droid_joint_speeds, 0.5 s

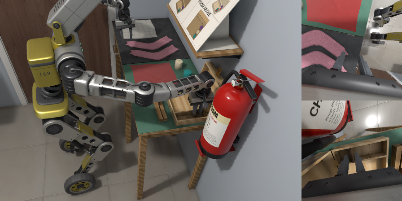R joints 88 34 -88 40 -92 90 -78, 597 -363 56, 0 0 -100, -99 10 0, 19. L joints 106 64 -96 115 -76 84 -47, 399 230 133, 6 -19 -98, -99 14 -8, 40. Torso joints 318. Base. Camera 53 -1061 991, 27 64 -72, 94 -33 6

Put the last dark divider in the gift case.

[0.07, 0.37, 0.04, 1.02, 0.03, 0.13, 0.65, 0.79, 0.00, 0.00, 0.00, 0.00, 0.00, 0.00, 0.00, 0.64, 0.000, 0.000, 0.000, 0.000]
